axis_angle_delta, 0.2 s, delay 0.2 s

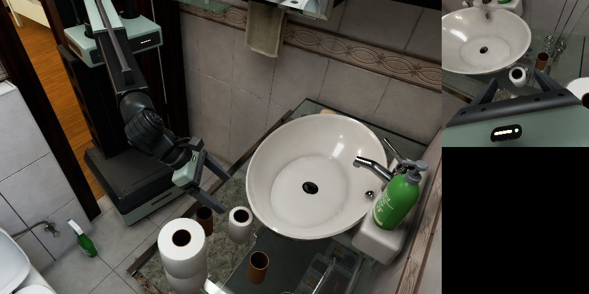R 970 -113 199, 47 46 -75, 70 -72 0, 94. Camera 1325 -420 809, -55 46 -69, 64 77 1

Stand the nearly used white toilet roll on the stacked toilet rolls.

position: 0.0 0.0 -4.5
